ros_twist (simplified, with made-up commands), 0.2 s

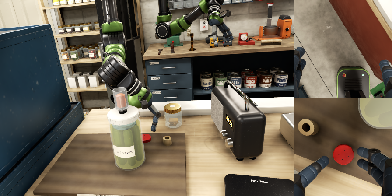R 463 -496 952, 10 -7 -99, -51 -86 1, 49, tips 0 -33 145, 12 33 147, -12 33 147. L 461 180 1132, 39 -3 -92, -9 -100 0, 126, tips 0 75 145, 12 -74 147, -12 -74 147. Base. Camera 948 -1011 1367, -61 69 -39, 77 63 -10

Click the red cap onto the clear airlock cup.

right_twist: {linear: {x: 0.001, y: -0.002, z: -0.055}, angular: {x: 0.11, y: 0.23, z: 0.02}}
right_gripper: {position: 0.049}
right_thumb: {thumb_x: 0.000, thumb_y: -0.006, thumb_z: 0.000}
right_index: {index_x: 0.000, index_y: 0.000, index_z: 0.000}
right_middle: {middle_x: 0.000, middle_y: 0.000, middle_z: 0.000}
left_twist: {linear: {x: 0.002, y: -0.001, z: -0.001}, angular: {x: 0.00, y: 0.00, z: 0.00}}
left_gripper: {position: 0.126}
left_thumb: {thumb_x: 0.000, thumb_y: 0.000, thumb_z: 0.000}
left_index: {index_x: 0.000, index_y: 0.000, index_z: 0.000}
left_middle: {middle_x: 0.000, middle_y: 0.000, middle_z: 0.000}
cmd_vel: {linear: {x: 0.000, y: 0.000}, angular: {z: 0.00}}
